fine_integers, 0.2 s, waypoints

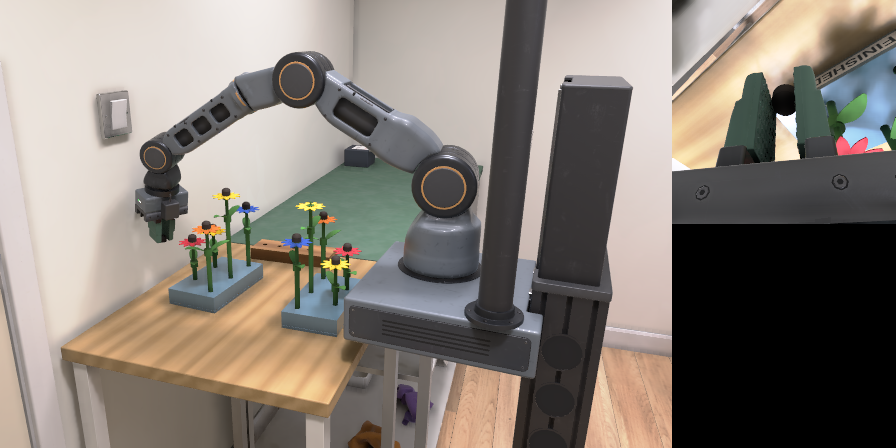R 660 54 133, 20 -9 -98, -43 -90 0, 16. Base. Camera -130 997 544, 36 -88 -31, -93 -38 1
66047,5383,13321,30032,-6838,3292,1638,0,0,0

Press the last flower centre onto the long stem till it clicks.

62799,6418,18142,29575,-8243,3046,0,-1,0,-2
